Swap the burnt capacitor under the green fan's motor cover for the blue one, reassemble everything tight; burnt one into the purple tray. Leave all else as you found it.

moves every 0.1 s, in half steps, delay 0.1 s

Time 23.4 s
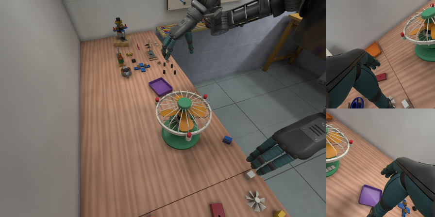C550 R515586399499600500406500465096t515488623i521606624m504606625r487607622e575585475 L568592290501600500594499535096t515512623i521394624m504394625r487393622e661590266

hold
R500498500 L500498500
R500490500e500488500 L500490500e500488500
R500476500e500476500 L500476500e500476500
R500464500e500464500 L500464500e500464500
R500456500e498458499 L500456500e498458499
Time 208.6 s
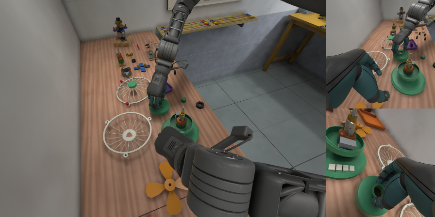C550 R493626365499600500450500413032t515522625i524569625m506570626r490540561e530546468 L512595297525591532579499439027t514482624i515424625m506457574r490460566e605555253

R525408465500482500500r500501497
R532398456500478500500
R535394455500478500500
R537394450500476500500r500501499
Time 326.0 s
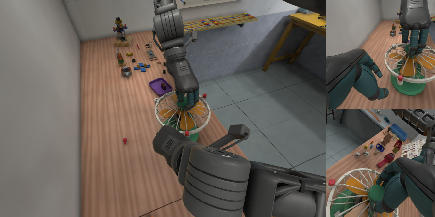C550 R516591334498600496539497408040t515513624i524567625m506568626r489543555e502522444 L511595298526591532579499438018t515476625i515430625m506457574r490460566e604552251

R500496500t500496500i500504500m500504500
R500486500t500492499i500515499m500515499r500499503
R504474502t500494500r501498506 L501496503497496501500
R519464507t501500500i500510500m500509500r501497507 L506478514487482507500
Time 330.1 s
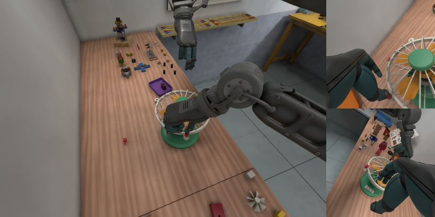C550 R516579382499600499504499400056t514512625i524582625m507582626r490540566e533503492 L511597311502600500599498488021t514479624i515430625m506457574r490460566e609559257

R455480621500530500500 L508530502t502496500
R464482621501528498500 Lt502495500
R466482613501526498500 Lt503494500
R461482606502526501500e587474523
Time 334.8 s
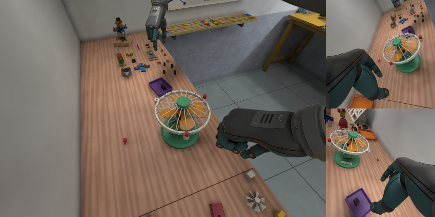C550 R493582408510599495453500412036t515513624i515584626m506544575r490540566e549496500 L537574285502600500579498439018t515477625i515430625m506457574r490460566e635520231

R457560401487534482500t500509500i500488500
R457562401486534484500t500498500i500498500
R456562403486534484500t501504499i501494499m500500498r500500499
R456562403483534485500t500503500i500496500m500500499r500499500
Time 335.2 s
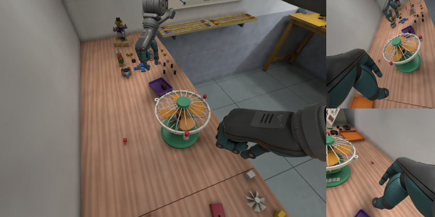C550 R485594387520596482434500425023t515521625i515573626m506544575r490540566e529507489 L537574285502600500579498439018t515477625i515430625m506457574r490460566e635520231

R456562403482534486500t500504500r500500501e444564426
R458562404481534488500t500499500i499500500m500500501r500500501
R458562404481534488500t500507499i500493499m500500499r500501499
R458562404481534488500t500502499i500497499m500500501r500500499
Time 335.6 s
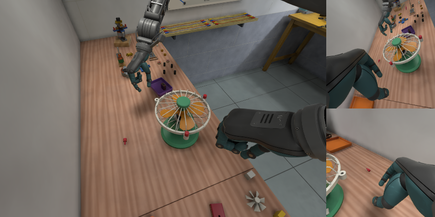C550 R477607366525590465419500442018t515524624i515569625m506543574r490540566e517520473 L537574285502600500579498439018t515477625i515430625m506457574r490460566e635520231

R458562404480534490500t501508499i501492499m500500499r500500498
R458562404480534492500t500498501i500503501m500500501r500500501
R457564405480534494500r500500501
R460560412480532494500
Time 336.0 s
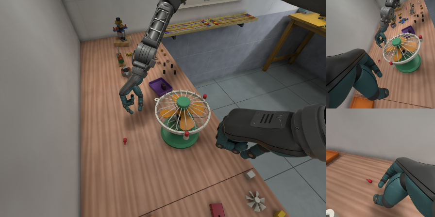C550 R468619345522582447408500462011t515528624i516565625m506543573r490540565e516540456 L537574285502600500579498439018t515477625i515430625m506457574r490460566e635520231

R465554423482530495500
R470544440486524497500
R478534455491518500500
R483522471495512502500
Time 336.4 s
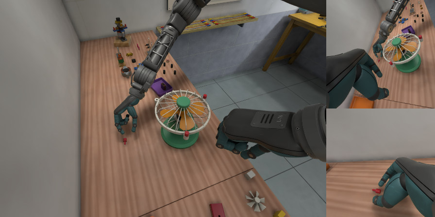C550 R462629329514575435402500479015t515526625i515568626m506543574r490540566e523556437 L537574285502600500579498439018t515477625i515430625m506457574r490460566e635520231

R492512489497508501500
hold
hold
hold
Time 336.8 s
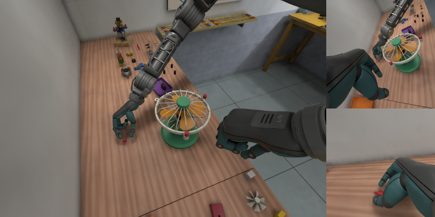C550 R461631327511573433401500484015t515526625i515568626m506543574r490540566e527560431 L537574286502600500579499439018t515477625i515430625m506457574r490460566e635520231

hold
R493510496500498500500i500499500
R487518495
R487518495
R495516497
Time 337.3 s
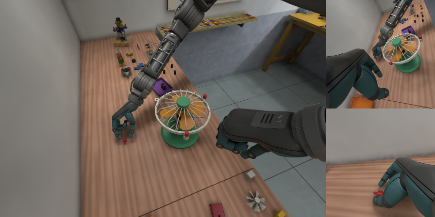C550 R459633326511573433401500483015t515526625i516568626m506543574r490540566e525559428 L537574285502600500579499439018t515477625i515430625m506457574r490460566e635520231

R500520500
R500518500
hold
hold
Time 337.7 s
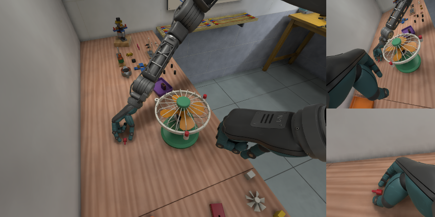C550 R459637326512573433401500483015t515525625i516567626m506543574r490540566e525559425 L537574285502600500579499439018t515477625i515430625m506457574r490460566e635520231

hold
R500502500t500506500i500494500
hold
Rt499506500i500493500
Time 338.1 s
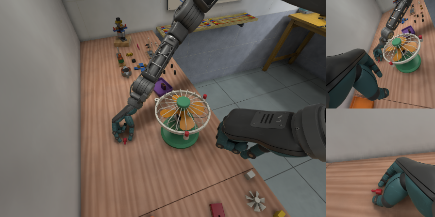C550 R459637326511573433401500483010t516529625i516564626m506543574r490540566e525559425 L537574285502600500579499439018t515477625i515430625m506457574r490460566e635520231

Rt499506500i500493500
Rt499506500i501493500
Rt499506499i501493499
Rt499503499
